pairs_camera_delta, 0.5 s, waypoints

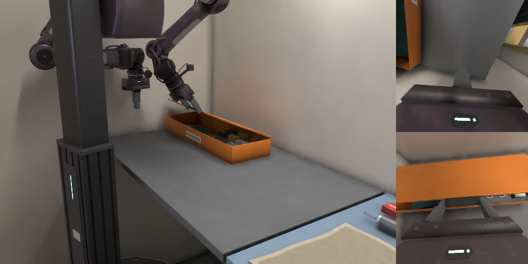R -20 -98 1445, 51 68 53, 52 25 -82, 80. L -260 -111 1508, 0 96 29, -76 18 -63, 0. Base. Camera 1278, 1 -96 -29

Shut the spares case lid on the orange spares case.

R: position x=-11 y=+43 z=+8 rotation rx=+0.6 ry=+0.4 rz=-1.1 grip=-9 | L: position x=+1 y=+0 z=+1 rotation rx=+0.1 ry=-0.6 rz=-0.3 grip=+3 | base forward=+0 left=+1 turn_left=+0.0
